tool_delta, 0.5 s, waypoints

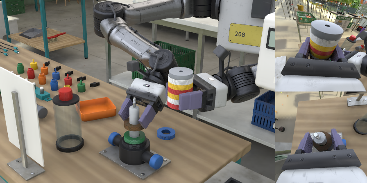R -9 455 839, -48 57 -66, -81 0 59, 55. L 91 352 755, -93 0 -38, -38 0 93, 56. Base. Camera 582, 0 41 91, 100 0 0

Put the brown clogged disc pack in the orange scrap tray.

R566504453498500501497 L500500500500500500496 B500500500
